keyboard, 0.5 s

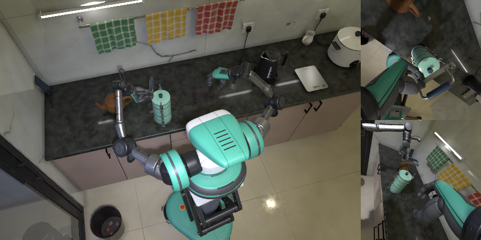R 177 1238 975, -15 98 8, -88 -17 44, 36, tips 15 21 124, 24 72 125, 6 72 125, -10 40 66, -21 39 59. L -181 1334 997, 94 28 19, 30 -95 -9, 0, tips 15 -42 124, 22 -56 125, 6 -55 124, -10 -43 56, -22 -42 50. Base. Camera 2518, -1 85 52, 100 1 0

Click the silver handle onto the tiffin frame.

L> d42 f16 w8 k3 q3 l11
